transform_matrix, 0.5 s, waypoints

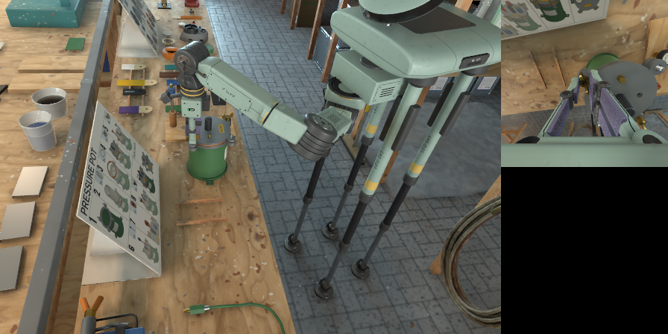R 725 -66 188, 0 1 -100, -44 -90 -1, 15. Base. Camera 1034 755 879, -40 -62 -67, -88 46 10
matrix: 0.897 -0.442 -0.002 0.725 -0.442 -0.897 0.008 -0.066 -0.006 -0.006 -1.000 0.188; gripper: 0.015
base: 0.000 0.000 0.000

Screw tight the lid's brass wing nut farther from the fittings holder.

matrix: 0.016 -1.000 0.001 0.726 -1.000 -0.016 0.005 -0.066 -0.005 -0.001 -1.000 0.187; gripper: 0.011
